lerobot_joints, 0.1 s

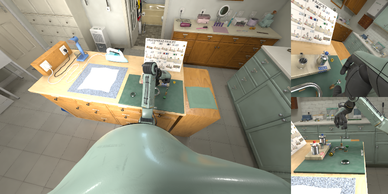R joints 15 26 112 -33 -108 35, 602 -239 167, 3 -5 -100, 35 -93 6, 21, tips 22 28 129, 23 84 130, 7 52 90, -13 49 80. Torso joints 654. Camera 100 -13 762, 55 -10 -83, -18 -98 0
{"j1.pos": 14.9, "j2.pos": 26.1, "j3.pos": 112.1, "j4.pos": -33.3, "j5.pos": -108.5, "j6.pos": 35.2, "grip.pos": 18, "thumb_x.pos": 22.2, "thumb_y.pos": 28.0, "thumb_z.pos": 129.1, "index_x.pos": 22.5, "index_y.pos": 84.4, "index_z.pos": 130.4, "middle_x.pos": 7.5, "middle_y.pos": 52.4, "middle_z.pos": 89.8, "ring_x.pos": -13.4, "ring_y.pos": 48.6, "ring_z.pos": 79.7, "t1.pos": 654.2}

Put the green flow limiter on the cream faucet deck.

{"j1.pos": 17.5, "j2.pos": 23.8, "j3.pos": 113.5, "j4.pos": -33.1, "j5.pos": -109.3, "j6.pos": 36.4, "grip.pos": 17, "thumb_x.pos": 21.7, "thumb_y.pos": 30.2, "thumb_z.pos": 128.1, "index_x.pos": 23.6, "index_y.pos": 75.8, "index_z.pos": 128.0, "middle_x.pos": 7.5, "middle_y.pos": 52.4, "middle_z.pos": 88.3, "ring_x.pos": -13.4, "ring_y.pos": 48.5, "ring_z.pos": 79.1, "t1.pos": 654.2}
